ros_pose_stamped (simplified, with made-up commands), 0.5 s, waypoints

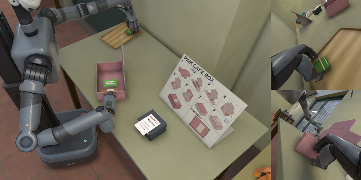R 372 -206 48, 14 60 -79, 18 77 62, 29, tips 17 24 123, 26 70 124, 6 70 125, -15 71 121. L 621 457 43, 1 0 -100, -33 94 0, 58, tips 17 -10 124, 27 -84 125, 6 -84 124, -16 -84 121. Base. Camera 366 -1006 1107, 12 62 -77, 98 -19 0
right_pose: {position: {x: 0.3723, y: -0.2056, z: 0.0479}, orientation: {x: 0.111, y: 0.939, z: 0.323, w: 0.038}}
right_gripper: {position: 0.0294}
right_thumb: {thumb_x: 0.0170, thumb_y: 0.0242, thumb_z: 0.1231}
right_index: {index_x: 0.0256, index_y: 0.0701, index_z: 0.1244}
right_middle: {middle_x: 0.0056, middle_y: 0.0702, middle_z: 0.1247}
right_ring: {ring_x: -0.0147, ring_y: 0.0705, ring_z: 0.1207}
left_pose: {position: {x: 0.6215, y: 0.4572, z: 0.0429}, orientation: {x: -0.167, y: 0.986, z: 0.001, w: 0.003}}
left_gripper: {position: 0.0576}
left_thumb: {thumb_x: 0.0169, thumb_y: -0.0097, thumb_z: 0.1237}
left_index: {index_x: 0.0269, index_y: -0.0837, index_z: 0.1249}
left_middle: {middle_x: 0.0056, middle_y: -0.0839, middle_z: 0.1244}
left_ring: {ring_x: -0.0159, ring_y: -0.0842, ring_z: 0.1213}
base: {forward: 0.0000, left: 0.0000, turn_left: 0.000}

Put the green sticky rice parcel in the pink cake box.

right_pose: {position: {x: 0.3720, y: -0.2059, z: 0.0482}, orientation: {x: 0.112, y: 0.941, z: 0.317, w: 0.041}}
right_thumb: {thumb_x: 0.0171, thumb_y: 0.0239, thumb_z: 0.1232}
right_index: {index_x: 0.0256, index_y: 0.0703, index_z: 0.1244}
right_middle: {middle_x: 0.0056, middle_y: 0.0706, middle_z: 0.1240}
right_ring: {ring_x: -0.0151, ring_y: 0.0707, ring_z: 0.1207}
left_pose: {position: {x: 0.6212, y: 0.4593, z: 0.0222}, orientation: {x: -0.167, y: 0.986, z: 0.001, w: 0.003}}
left_gripper: {position: 0.0575}
left_thumb: {thumb_x: 0.0170, thumb_y: -0.0095, thumb_z: 0.1237}
left_index: {index_x: 0.0267, index_y: -0.0843, index_z: 0.1249}
left_middle: {middle_x: 0.0056, middle_y: -0.0837, middle_z: 0.1245}
left_ring: {ring_x: -0.0157, ring_y: -0.0843, ring_z: 0.1213}
base: {forward: 0.0001, left: 0.0000, turn_left: -0.001}
